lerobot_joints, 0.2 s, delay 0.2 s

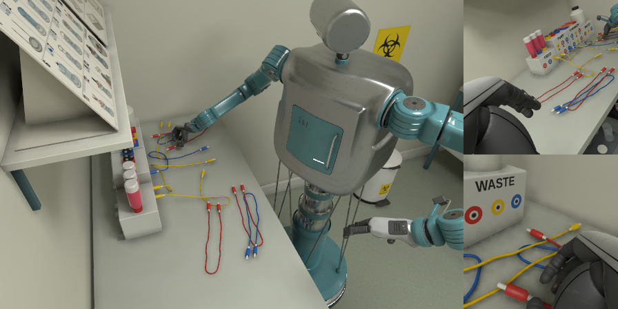R joints -31 41 17 101 -4 -55 125, 300 -606 20, 52 -7 -85, -12 -99 0, 11, tips 17 29 106, 18 66 107, 6 43 74. L joints 85 103 -95 122 133 -53 -48, 292 327 250, -18 -34 -92, -64 75 -15, 96, tips 15 12 123, 21 -106 124, 4 -106 125. Torso joints 373. Base. Camera 920 491 978, -51 -58 -64, -75 66 0
{"right_j1.pos": -31.3, "right_j2.pos": 40.7, "right_j3.pos": 16.9, "right_j4.pos": 101.2, "right_j5.pos": -4.0, "right_j6.pos": -54.9, "right_j7.pos": 125.1, "right_grip.pos": 11, "right_thumb_x.pos": 17.4, "right_thumb_y.pos": 28.7, "right_thumb_z.pos": 106.3, "right_index_x.pos": 17.7, "right_index_y.pos": 65.6, "right_index_z.pos": 107.4, "right_middle_x.pos": 6.2, "right_middle_y.pos": 43.1, "right_middle_z.pos": 74.4, "left_j1.pos": 85.3, "left_j2.pos": 103.4, "left_j3.pos": -95.4, "left_j4.pos": 121.7, "left_j5.pos": 133.3, "left_j6.pos": -53.2, "left_j7.pos": -47.7, "left_grip.pos": 100, "left_thumb_x.pos": 15.2, "left_thumb_y.pos": 12.0, "left_thumb_z.pos": 123.1, "left_index_x.pos": 21.2, "left_index_y.pos": -105.7, "left_index_z.pos": 124.2, "left_middle_x.pos": 4.1, "left_middle_y.pos": -106.2, "left_middle_z.pos": 125.3, "t1.pos": 373.1, "forward.pos": 0.0, "left.pos": 0.0, "turn_left.pos": 0.0}

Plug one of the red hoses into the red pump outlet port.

{"right_j1.pos": -29.9, "right_j2.pos": 41.1, "right_j3.pos": 16.0, "right_j4.pos": 99.4, "right_j5.pos": -3.7, "right_j6.pos": -53.8, "right_j7.pos": 124.6, "right_grip.pos": 11, "right_thumb_x.pos": 17.4, "right_thumb_y.pos": 28.7, "right_thumb_z.pos": 106.3, "right_index_x.pos": 17.6, "right_index_y.pos": 65.5, "right_index_z.pos": 107.4, "right_middle_x.pos": 6.2, "right_middle_y.pos": 43.6, "right_middle_z.pos": 74.7, "left_j1.pos": 85.3, "left_j2.pos": 103.4, "left_j3.pos": -95.4, "left_j4.pos": 121.7, "left_j5.pos": 133.3, "left_j6.pos": -53.2, "left_j7.pos": -47.6, "left_grip.pos": 100, "left_thumb_x.pos": 15.2, "left_thumb_y.pos": 12.0, "left_thumb_z.pos": 123.1, "left_index_x.pos": 21.2, "left_index_y.pos": -105.7, "left_index_z.pos": 124.2, "left_middle_x.pos": 4.1, "left_middle_y.pos": -106.2, "left_middle_z.pos": 125.3, "t1.pos": 373.1, "forward.pos": 0.0, "left.pos": -0.1, "turn_left.pos": 0.0}
